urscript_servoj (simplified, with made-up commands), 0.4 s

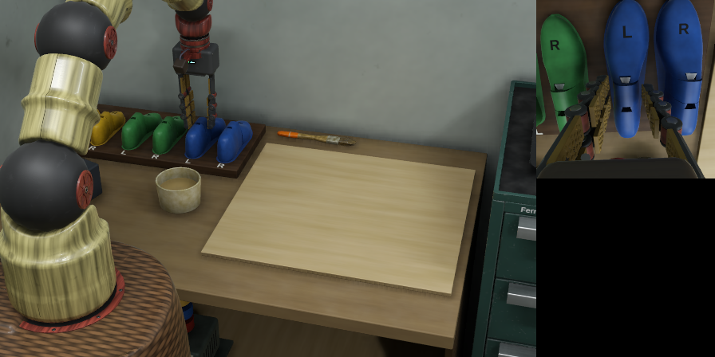R joints -4 49 19 57 0 54 5, 788 57 867, 0 0 -100, -2 -100 0, 38. Torso joints 228. Base. Camera -885 -600 1822, 81 24 -53, 27 -96 -2
servoj([-0.0725, 0.8471, 0.3336, 1.0028, 0.0045, 0.9508, 0.0891])
rq_move(181)
set_torso([0.228])
set_base([0.000, 0.000, 0.0000])

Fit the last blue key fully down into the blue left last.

servoj([-0.0723, 0.8525, 0.3117, 0.9792, 0.0045, 0.9906, 0.0891])
set_base([0.000, 0.000, 0.0002])
